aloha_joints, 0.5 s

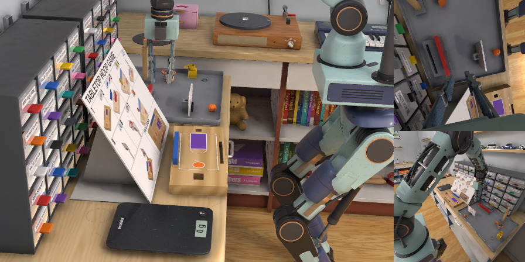R joints 7 40 25 87 -19 57 -67, 575 98 127, 0 0 -100, -100 -1 0, 34. Torso joints 322. Base. Camera 394 1775 795, 4 -89 -45, -100 -6 4
[0.115, 0.701, 0.433, 1.523, -0.334, 0.990, -1.168, 0.24, 0.322, 0.000, 0.000, 0.000]

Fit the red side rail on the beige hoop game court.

[0.177, 0.848, 0.392, 1.368, -0.363, 0.992, -1.273, 0.24, 0.322, 0.000, 0.000, 0.000]
